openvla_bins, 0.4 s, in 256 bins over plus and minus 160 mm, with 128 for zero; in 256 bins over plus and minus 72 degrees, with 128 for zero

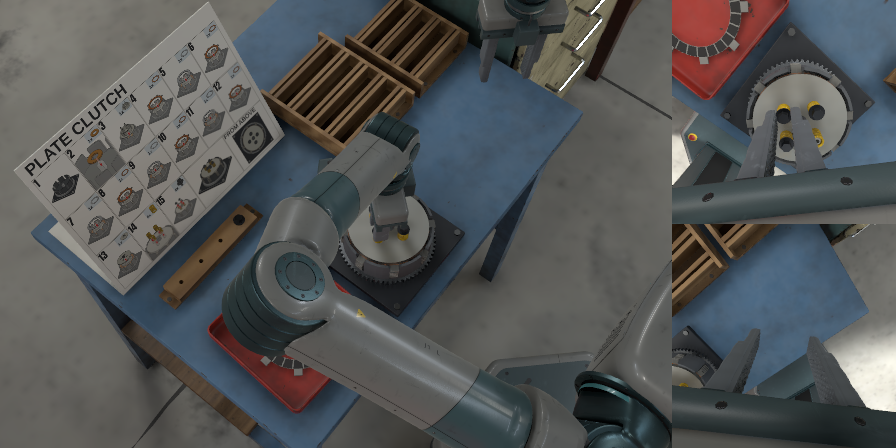R 284 -258 1424, 0 44 90, 99 -10 5, 60. L 71 5 1389, 0 44 90, -17 -88 44, 18. Camera 2140, 0 -44 -90

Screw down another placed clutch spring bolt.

128 128 128 128 128 128 120 127 128 128 128 133 139 18
